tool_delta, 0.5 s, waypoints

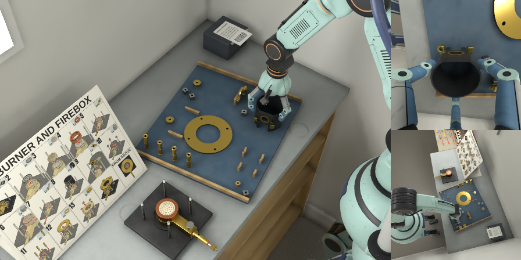R 227 1157 1018, 0 100 1, -56 -1 83, 86, tips 0 -50 146, 44 25 146, -45 25 147. Base. Camera 1229, 0 78 62, 100 0 0

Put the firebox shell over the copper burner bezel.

R500500471500500500485t500516497i477486495m522488496
